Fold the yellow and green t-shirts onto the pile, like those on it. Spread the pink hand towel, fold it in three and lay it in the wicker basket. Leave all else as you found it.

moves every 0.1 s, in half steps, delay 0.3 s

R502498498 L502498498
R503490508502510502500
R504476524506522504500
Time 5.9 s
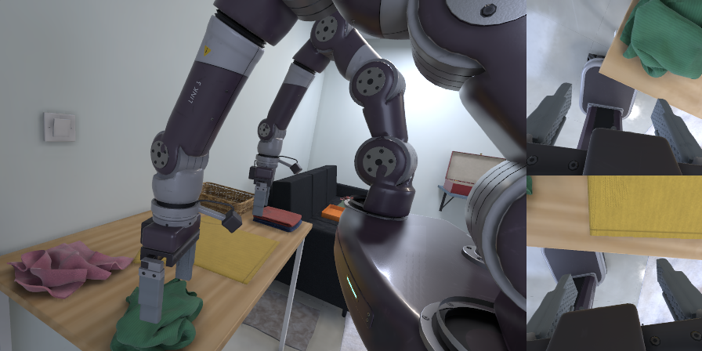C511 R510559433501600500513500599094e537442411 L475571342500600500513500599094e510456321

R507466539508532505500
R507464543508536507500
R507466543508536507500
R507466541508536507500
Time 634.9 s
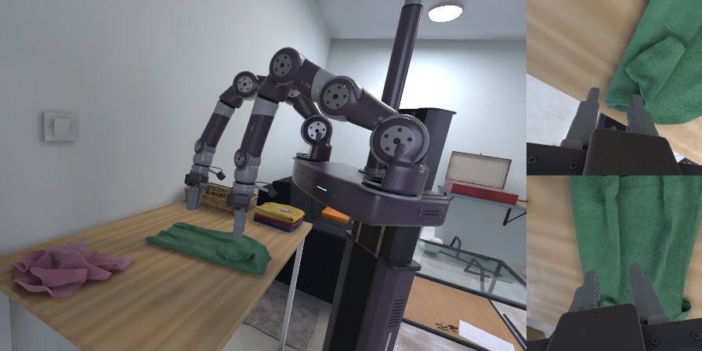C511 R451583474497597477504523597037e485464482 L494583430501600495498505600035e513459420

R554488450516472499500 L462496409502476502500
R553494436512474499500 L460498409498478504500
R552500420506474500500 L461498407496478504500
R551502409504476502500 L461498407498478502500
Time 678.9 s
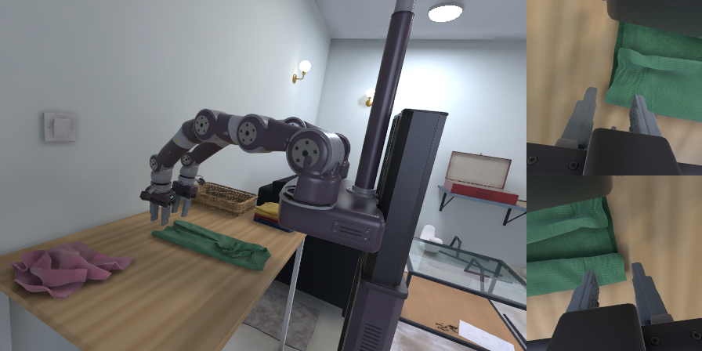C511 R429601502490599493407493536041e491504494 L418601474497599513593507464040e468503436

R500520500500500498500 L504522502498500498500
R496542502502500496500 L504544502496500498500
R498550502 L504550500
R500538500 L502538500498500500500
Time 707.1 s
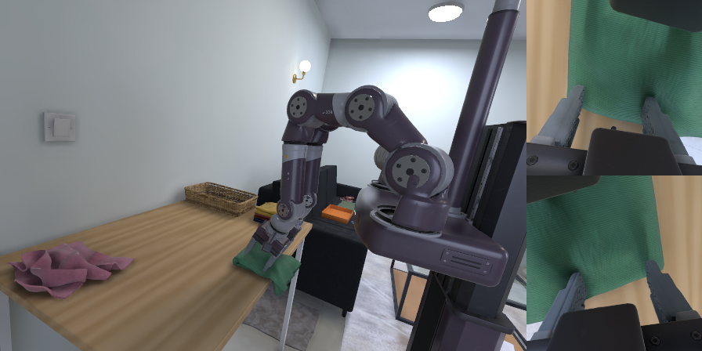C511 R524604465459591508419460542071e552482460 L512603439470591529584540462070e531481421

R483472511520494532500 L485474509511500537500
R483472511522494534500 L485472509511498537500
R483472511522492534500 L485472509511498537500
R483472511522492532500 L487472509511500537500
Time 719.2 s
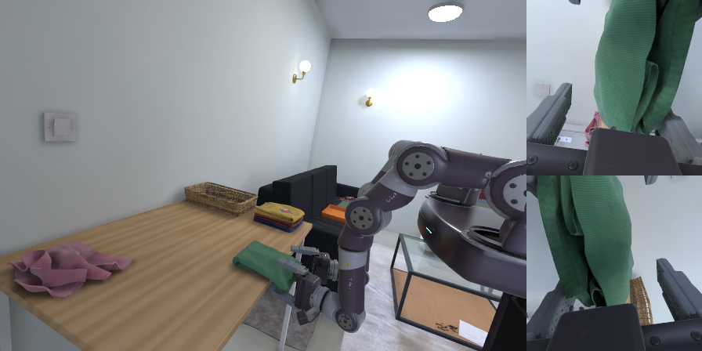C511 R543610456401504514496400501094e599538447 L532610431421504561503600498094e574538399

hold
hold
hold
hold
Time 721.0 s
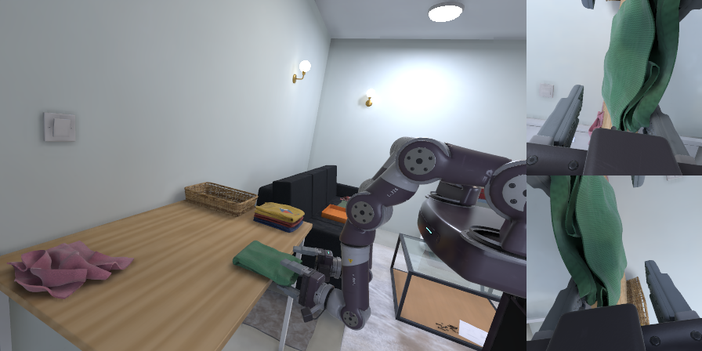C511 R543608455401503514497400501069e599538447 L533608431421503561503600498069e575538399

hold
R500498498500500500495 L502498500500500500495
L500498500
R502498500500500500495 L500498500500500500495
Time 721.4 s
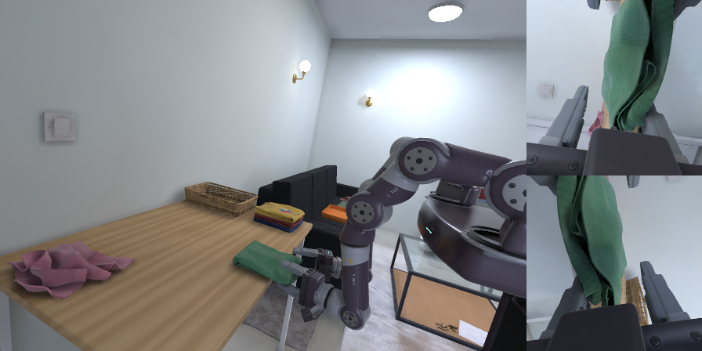C511 R544608455401504514497400501059e599538447 L533608431421503561503600498059e574538399

R502498500
R502498500500500500495 L502498500500500500495
hold
R502498500500500500495 L502498498500500500495
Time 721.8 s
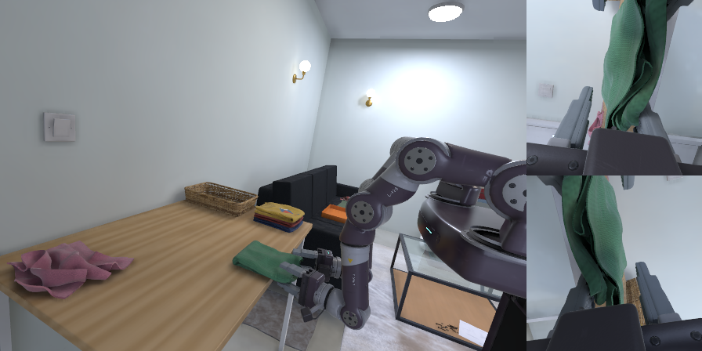C511 R543608455401504514496400501049e599538447 L532608431421504561503600498049e574538399

hold
R500500498500500500495 L502500498500500502495
hold
R502498498500500502495 L502498500500500500495
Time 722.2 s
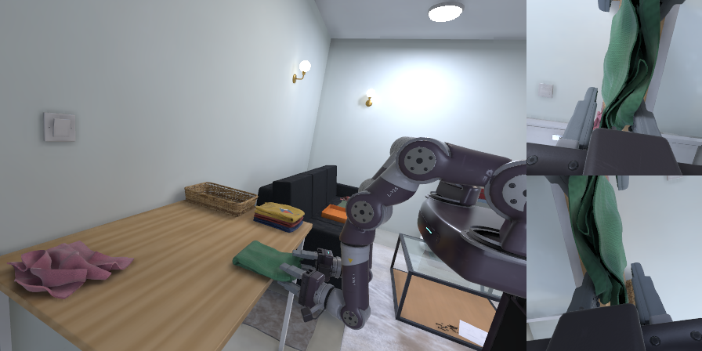C511 R544608455401504514496400501039e599537447 L533608431421504561503600498039e574538399

hold
R502498500500500500495 L500498500500500500495
hold
R502498500500500500495 L502498500500500500495
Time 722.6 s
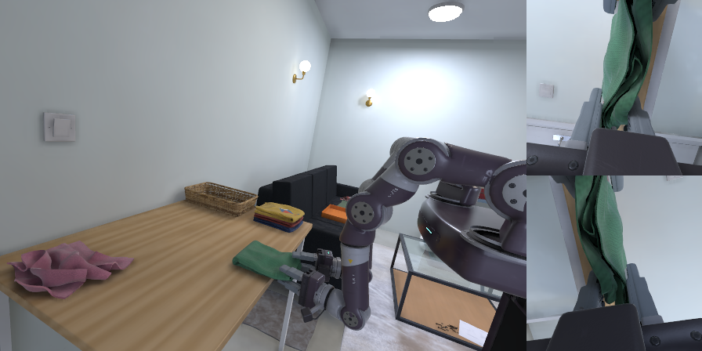C511 R544608455401503514497400501029e599538447 L533608431421504561503600498029e575538399

hold
R502498500500500500495 L502498498500500500495
hold
R500498498500500500495 L500498500500500500495
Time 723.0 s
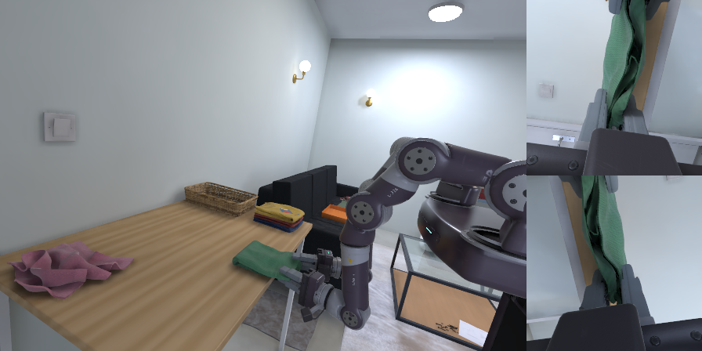C511 R544608455401503514497400501019e599538447 L533608431421504561503600498019e575538399

hold
R502498500500500500497 L502498500500500500497
hold
hold
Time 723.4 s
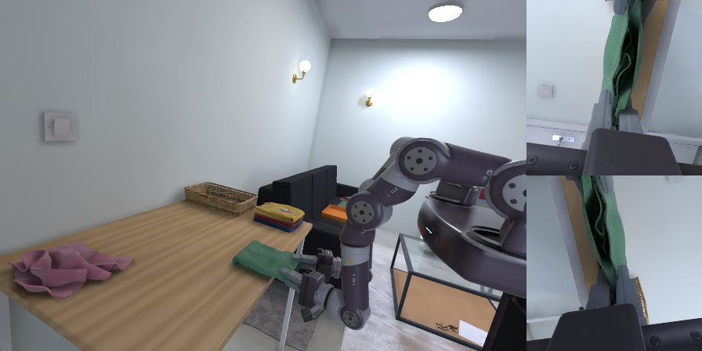C511 R543608455401504513496400501010e599538447 L532608431421504561503600498011e574538399

hold
R500498498500500500497 L500498498500500500497
L500498498500500500504
L502498500
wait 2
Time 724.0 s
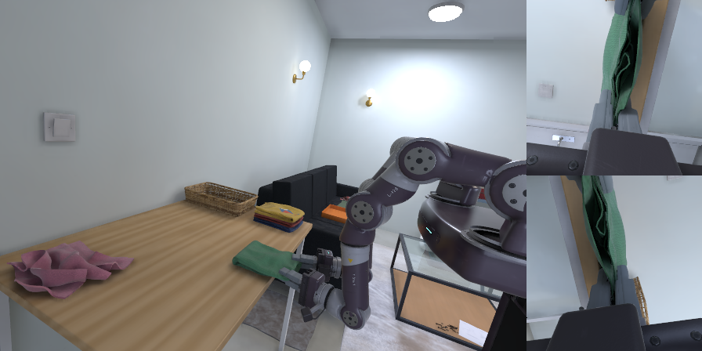C511 R543608455401504513496400501009e599537447 L532608431421504561503600498009e574538399

hold
R496484502496498494500 L498484500499502492500
R492470503491496485500 L494468502495504484500
R490460505489494481500 L492460503493506479500
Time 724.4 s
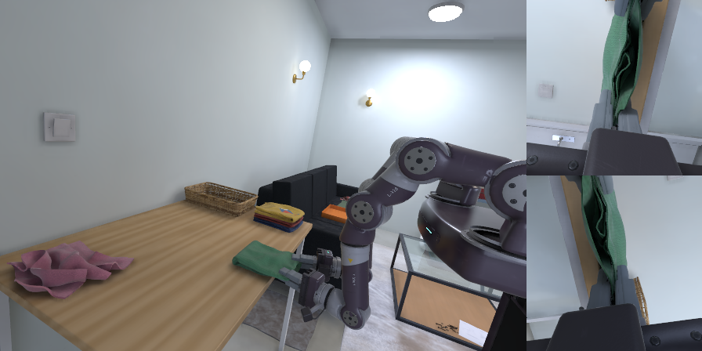C511 R543608455401504514496400501009e599537447 L533608431421504561503600498009e574538399

R492462503489494481500 L494462504493506479500
R492460503489494481500 L494462504493506479500
R492460503491494481500 L494462504491506479500
R492462503491494481500 L492460503491506479500
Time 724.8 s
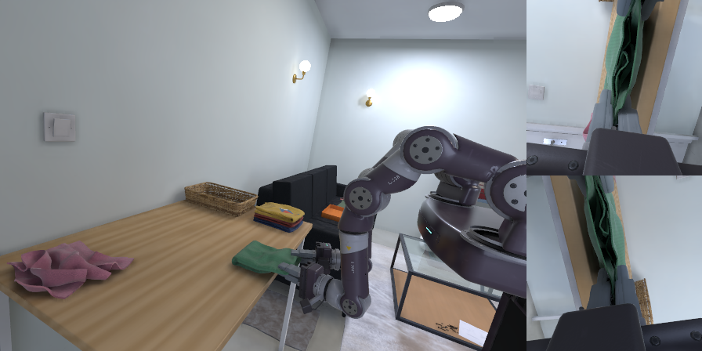C511 R542603456402515510486401506009e596523450 L531603431424515563514599494009e570524399

R492464503489494481500 L492462503493506479500
R488464505489496481500 L488464505493504479500
R481466507491498481500 L483466509491502481500
R477466508491500481500 L479466511491502481500
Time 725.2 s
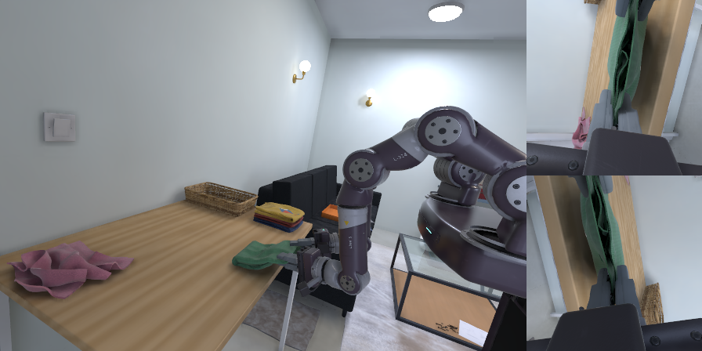C511 R540595457404529505472405512009e595508454 L529595432430529565528595488009e566507397

R479466509491500479500 L479466509491500479500
R479466509491500479500 L479466509491500479500
R479466509491500481500 L481466509491500481500
R479468509491500481500 L479468509491500481500
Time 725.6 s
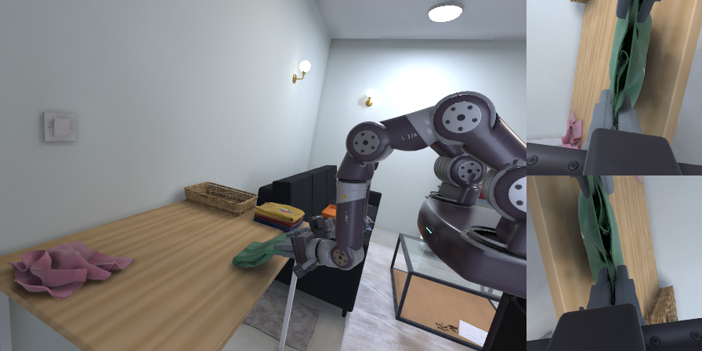C511 R536588458409542501459411518009e595494456 L525588434436542564541590483009e565493395

R479468509491500479500 L479466511491500479500
R479468509491498479500 L479466511491500479500
R479464509491498479500 L481466509491500481500
R488460505491500479500 L488462505491500481500
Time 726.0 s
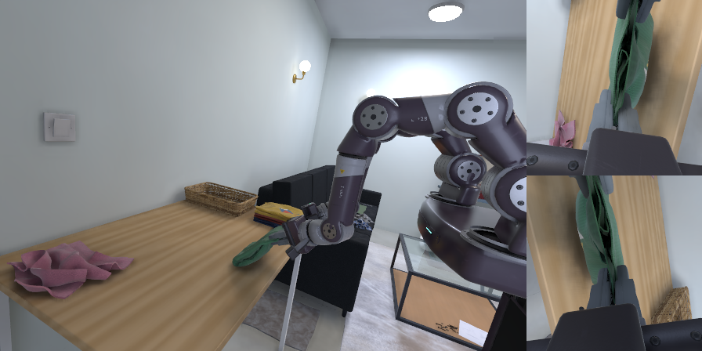C511 R531582460416554498447418523009e596482458 L521582436442554561553582478009e565481393

R496456502491500479500 L496456502491500479500
R498452498491500481500 L500452500491502479500
R498454498491500481500 L502452502489502479500
R498454498491500479500 L500454502489500479500
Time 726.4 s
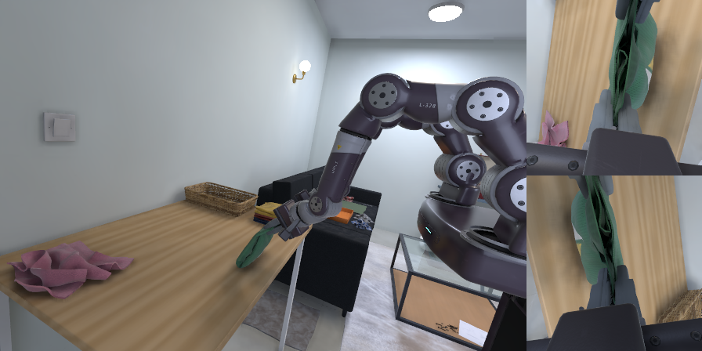C511 R528574462425566494436429528009e599471459 L517575437451565558564572473009e567470391

R498454500489500479500 L498454502491500479500
R498454500489498479500 L500454500491500479500
R502456498491498479500 L504456498491500479500
R519456491491500479500 L519456493491500479500
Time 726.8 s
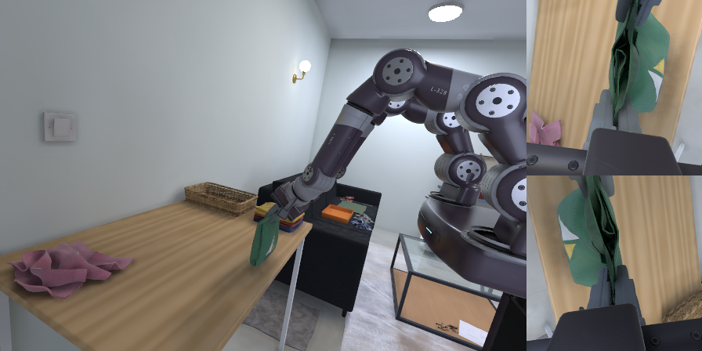C511 R527565462435575490426440532009e601461459 L517565438461575553574560469009e570460389

R537456485490500477500 L537456485492500477500
R548456479490500477500 L550456480490502477500
R552458478490500475500 L552456478490502475500
R550458478488500475500 L550458480490500475500
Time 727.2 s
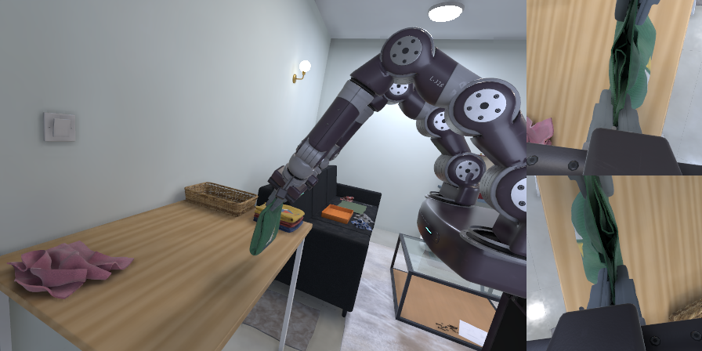C511 R529555461446583486419453535009e603451459 L518555437472583549581547466009e572451387

R552460478490498475500 L550462478490500475500
R556472478491498479500 L556474476491500479500
R560484474493500483500 L562484474493502483500
R564492471493500487500 L564490473495502486500
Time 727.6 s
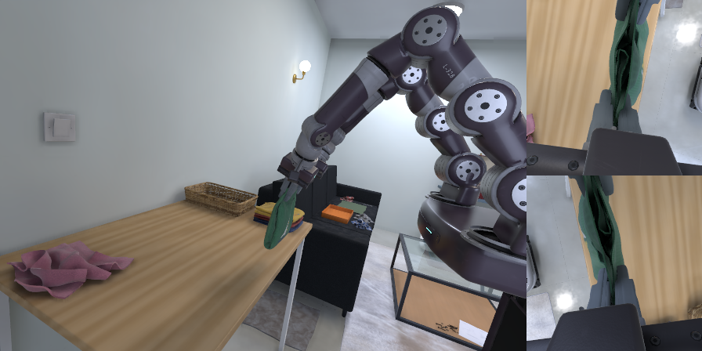C511 R537547458458588481414467538008e608446457 L526547433484588544587534464009e577445384

R564492471495498488500 L564492473495500488500
R564492471495498488500 L564492473495500488500
R558492474495500488500 L560494476495502488500
R537496483 L539496485
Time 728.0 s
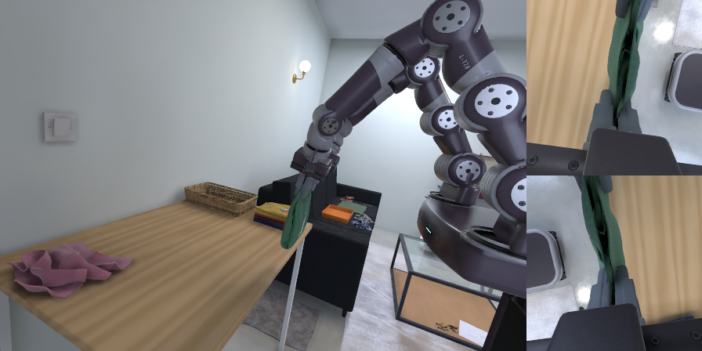C511 R550543453468592476410479539008e616440455 L539543428495592539590521462009e585439380

L519498493
R504500498
hold
hold
